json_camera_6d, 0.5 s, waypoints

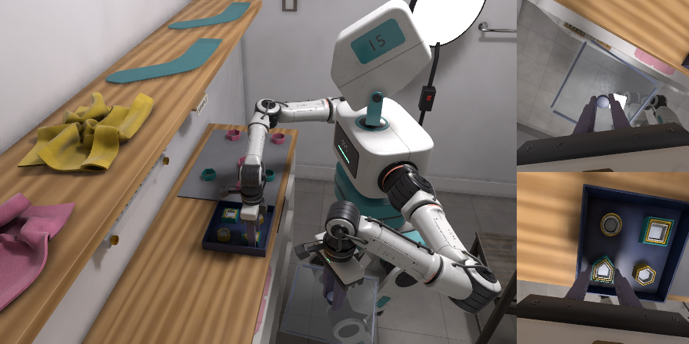R -14 215 1311, 3 80 60, 19 -60 78, 50. L 177 301 949, 4 80 60, -41 -54 74, 29. Base. Camera 985, -3 -80 -60
{"right": {"position": [-0.014, 0.215, 1.311], "rotation": [-0.982, -0.092, 0.167, 0.189, -0.597, 0.780], "gripper": 0.050}, "left": {"position": [0.177, 0.301, 0.949], "rotation": [-0.913, 0.273, -0.302, -0.406, -0.540, 0.737], "gripper": 0.029}, "base": [0.000, 0.000, 0.000]}

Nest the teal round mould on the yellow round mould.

{"right": {"position": [-0.014, 0.209, 1.307], "rotation": [-0.981, -0.092, 0.168, 0.189, -0.596, 0.781], "gripper": 0.065}, "left": {"position": [0.177, 0.301, 0.948], "rotation": [-0.913, 0.273, -0.302, -0.406, -0.541, 0.737], "gripper": 0.019}, "base": [0.000, 0.000, 0.000]}
